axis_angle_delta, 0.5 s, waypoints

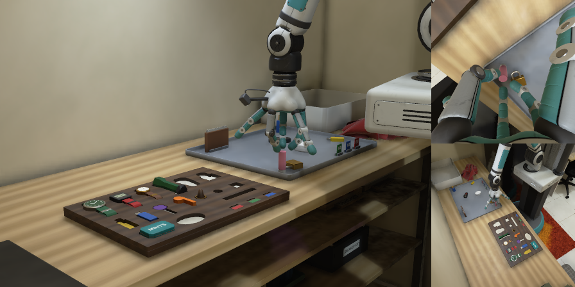R 434 -25 858, 0 0 -100, -18 -98 0, 27, tips 0 -21 147, 113 -37 129, 13 18 147, -13 18 147, -109 -35 133. Base. Camera -108 1140 1179, 52 -82 -24, -85 -53 -1

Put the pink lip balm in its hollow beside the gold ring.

position: 0.0 0.0 -2.5; gripper: 2.7; index: 0.0 0.0 0.0; middle: 0.1 0.1 0.0; ring: 0.0 0.0 0.0; little: -0.4 -0.1 -0.4
